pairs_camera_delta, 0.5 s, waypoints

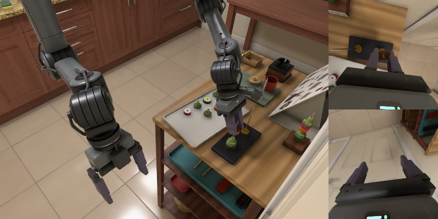R -91 171 576, 23 84 49, 72 -49 49, 94. L 244 63 834, 30 85 44, -71 50 -50, 28. Base. Camera 760, 0 -71 -71

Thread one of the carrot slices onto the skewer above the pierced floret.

R: position x=+0 y=+1 z=+0 | L: position x=+1 y=+22 z=+22 rotation rx=-0.4 ry=+0.3 rz=-0.1 grip=+11 | base forward=+0 left=+0 turn_left=+0.0
